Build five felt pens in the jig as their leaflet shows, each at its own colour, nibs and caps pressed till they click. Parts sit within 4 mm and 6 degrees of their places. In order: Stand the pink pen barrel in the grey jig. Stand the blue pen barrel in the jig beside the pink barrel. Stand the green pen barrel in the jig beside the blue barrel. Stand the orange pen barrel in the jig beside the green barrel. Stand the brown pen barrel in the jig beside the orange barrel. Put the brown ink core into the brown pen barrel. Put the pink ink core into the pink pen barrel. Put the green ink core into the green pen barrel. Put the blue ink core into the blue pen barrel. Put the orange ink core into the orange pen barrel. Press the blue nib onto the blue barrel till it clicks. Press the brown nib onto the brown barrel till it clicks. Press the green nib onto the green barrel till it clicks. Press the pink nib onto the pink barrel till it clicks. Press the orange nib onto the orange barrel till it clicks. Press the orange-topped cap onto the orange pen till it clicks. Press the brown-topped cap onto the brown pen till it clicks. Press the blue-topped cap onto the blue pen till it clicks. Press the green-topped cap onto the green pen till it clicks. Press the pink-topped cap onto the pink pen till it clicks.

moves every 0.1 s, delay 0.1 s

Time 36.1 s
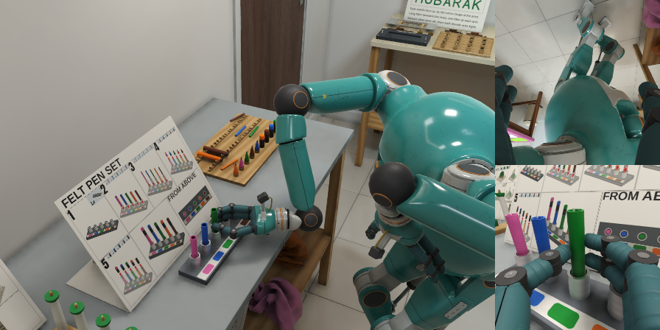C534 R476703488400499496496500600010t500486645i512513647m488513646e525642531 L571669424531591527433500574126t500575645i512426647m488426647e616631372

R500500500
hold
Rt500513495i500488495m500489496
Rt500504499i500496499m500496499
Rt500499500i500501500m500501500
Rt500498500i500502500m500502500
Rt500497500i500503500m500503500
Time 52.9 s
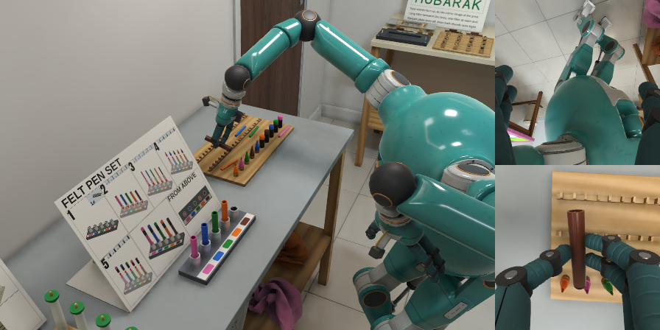C534 R475695572468594514536499593010t500487645i512514646m488514646e544620616 L571669424531591527433500574126t500575645i512426647m488426647e616631372

R513500458507491525500
R511499459506490526500
R511500460506491526500
R510500460505491526500
R510500459503490527500e473510454
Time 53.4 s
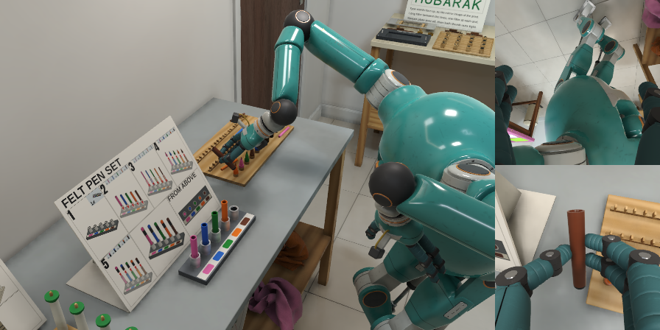C534 R480693549426565516520499598010t500487645i512514646m488514646e537616604 L571669424531591527433500574126t500575645i512426647m488426647e616631372

R510500458502490527500
R510499455502491527500
R510500453501491527500e477527432
R510501454500492524500e488519424
R509502456500493520500e499512422
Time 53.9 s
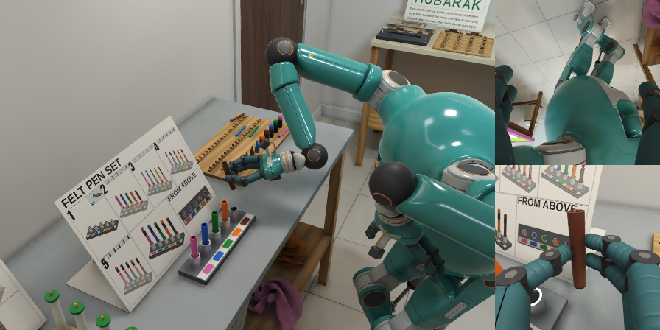C534 R485692524402520502502500600010t500487645i512514646m488514646e522626574 L570669424531591527433500574126t500575645i512426647m488426647e616631372

R507505466500495515500e505509435
R505507478500498509500e506509456
R503506490500499503500e504506479
hold
R500500500500500500500
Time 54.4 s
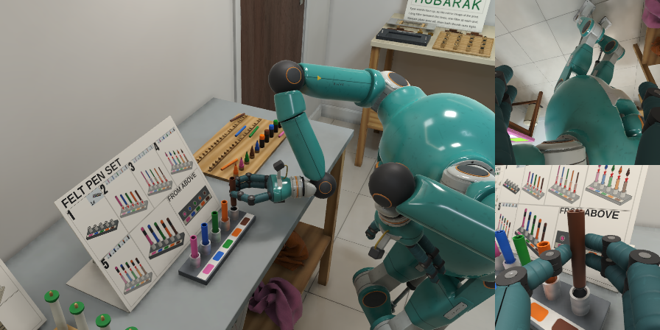C534 R488694510400501496496500600010t500487645i512514646m488514646e523631545 L570669424531591527433500574126t500575645i512426647m488426647e616632372

hold
hold
R499503500500500501500e501502495
R500505500500500502500e502503490
R500506500e502503490
R500507500e502502491
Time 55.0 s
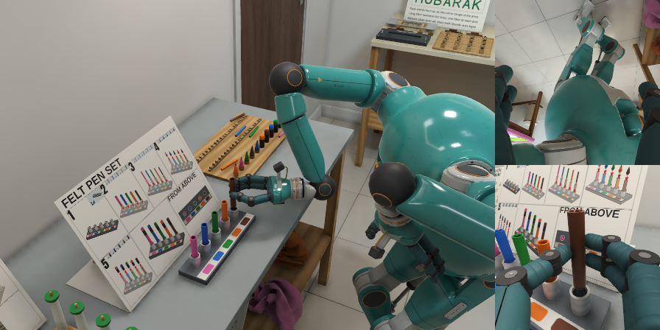C534 R488695510400499496496500600010t500487645i512514646m488514646e523632543 L571669424531591527433500574126t500575645i512426647m488426647e616632372

R500508500e503501490
R500507500e504502489
R500507500e502504492
R500510500e503506490
R500512501e502508489
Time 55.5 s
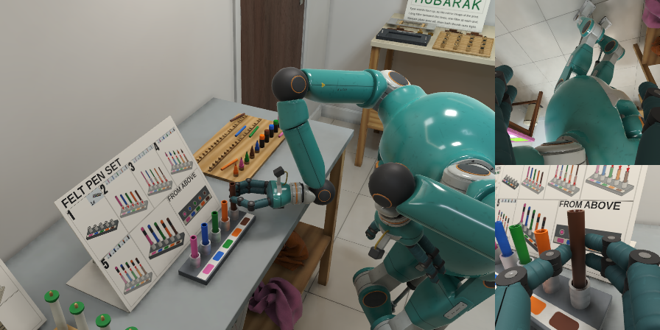C534 R487699510400499496496500600010t500487645i512514646m488514646e524633538 L571669424531591527433500574126t500575645i512426647m488426647e616631372

R500512500e502507491
R500506500
hold
hold
hold
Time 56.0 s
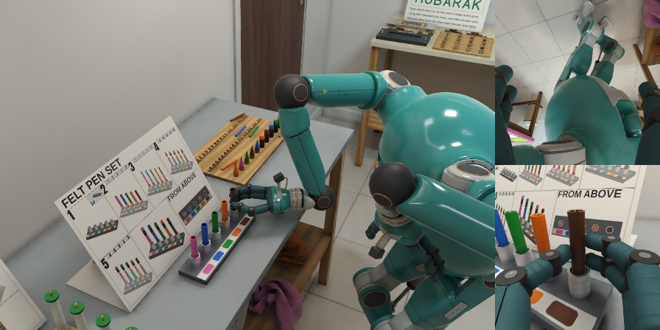C534 R488703510400499496496500600010t500487645i512514646m488514646e525636534 L571669424530591527433500574126t500575645i512426647m488426647e616631372

Rt500509496i500492497m500492497
Rt500499500i500499500m500499500e503498495
Rt500499500i500502500m500501500
Rt500498500i500503500m500503500
R499501500t500497500i500504500m500504500
Ri500503500m500504500
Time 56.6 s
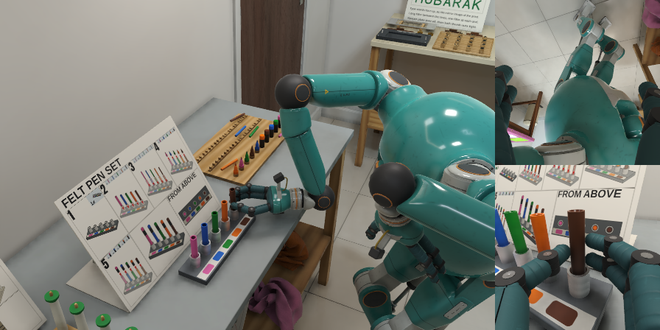C534 R488703510400499496496500600015t500484645i512516646m488516646e526635533 L571669424531591527433500574126t500575645i512426647m488426647e616631372

Rt500497500
Rt500498500i500502500m500502500
Rt500498500
Rm500501500
Re502499496
Rt500499500e504498493
hold
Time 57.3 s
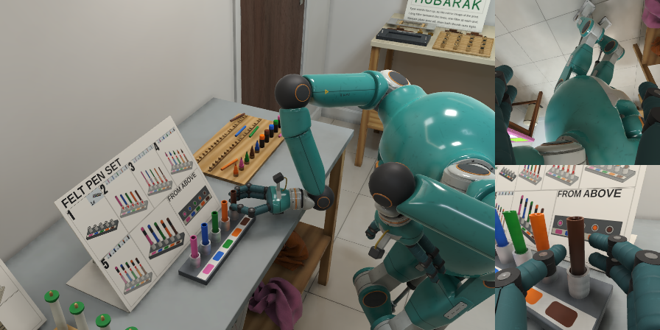C534 R487703510400499496496500600023t500480645i512520646m488520647e526635532 L570669424531591527433500574126t500575645i512426647m488426647e616631372

hold
R501494501e505493495
R504484501e510480492
R506472502500503499500t500491500i500509500m500509500e512468497
R508462506500508497500t500483500i500517500m500517500e512460507
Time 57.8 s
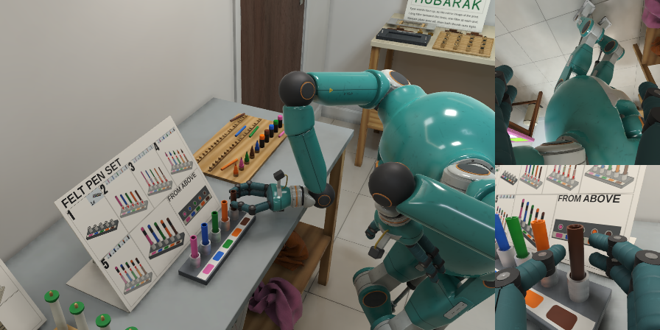C534 R488700510400499496496500600024t500479645i512520646m488520647e529631529 L570669424531591527433500574126t500575645i512426647m488426647e616631372

R508461516500514495500t500476500i500525500m500524500e510460516
R506468528500521492500t500478500i500523500m500523500
R503479535499525491500t500485500
R500490537498526491500
R498498535497526491500
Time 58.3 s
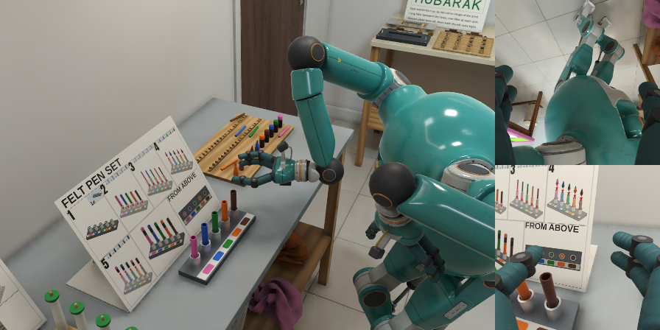C534 R492683522404511525525500597077t500452646i512546647m488546647e533612539 L571669424531591527433500574126t500575645i512426647m488426647e616631372

R497502533496526491500
R497504532495526492500
R497504530494526493500
R497504529493526493500
R497504529493526493500
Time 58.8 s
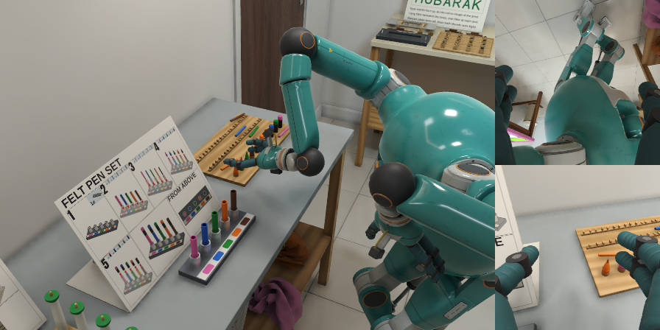C534 R492684541430529565568500573082t500450646i512549647m488549647e529612552 L571669424531591527433500574126t500575645i512426647m488426647e616631372

R496503528492526494500e495505521
R496503528492526495500e496504521
R496503528491526496500
R496503527491526497500
R496503527491526498500
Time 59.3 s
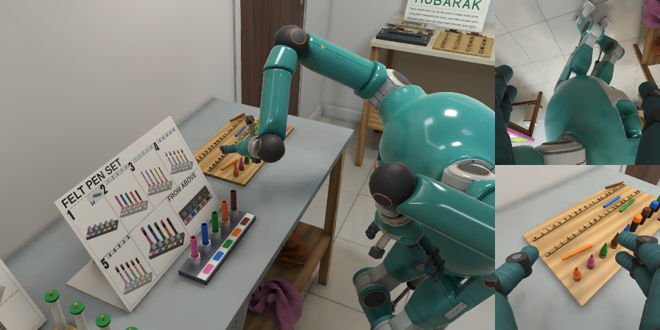C534 R491687557472547584595500531082t500450646i512549647m488549647e526614565 L571669424530591527433500574126t500575645i512426647m488426647e616631372

R496503527490525499500
R497503527490525500500
R497503527491526501500
R497504527491526502500
R497503528490525503500
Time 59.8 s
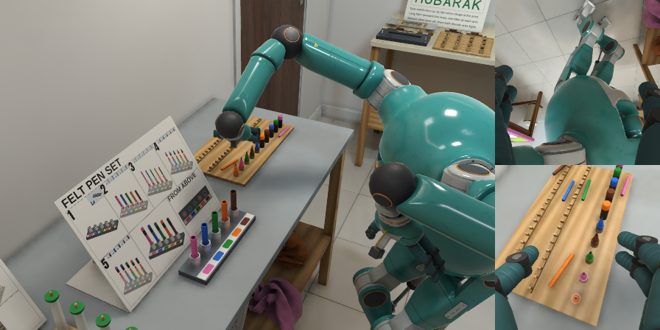C534 R491689572514563576598499483082t500450646i512549647m488549647e525619579 L571669424530591527433500574126t500575645i512426647m488426647e616631372

R497503528491525504500
R497503528492526505500
R498504528492526505500
R498503528492525506500
R498503528493525507500e510503525
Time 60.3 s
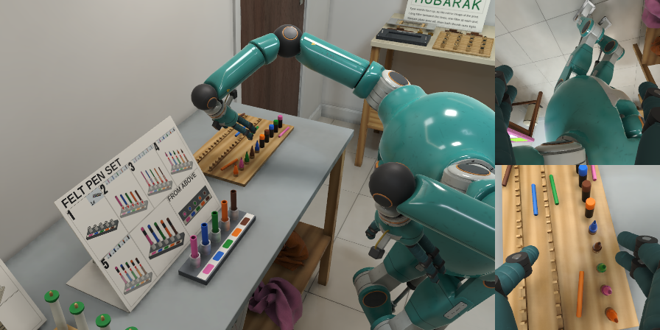C534 R490691587540577550578500438082t500450646i512549647m488549647e528623593 L570669424531591527433500574126t500575645i512426647m488426647e616631372

R498503529494526508500e511503525
R498503529494526509500e513502526
R499504529495525509500
R499504529496525509500
R500504530497526509500
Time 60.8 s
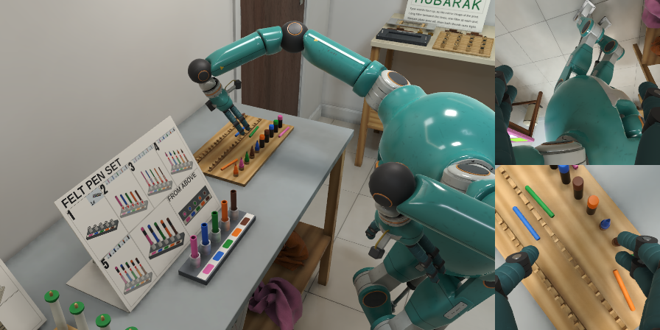C534 R490693602544588519540500408082t500450646i512549647m488549647e534625607 L570669424530591527433500574126t500575645i512426647m488426647e616631372

R500504530498526510500
R499504531499525511500
R499504531500525510500
R500504532501525510500e522506524
R500505533502526510500
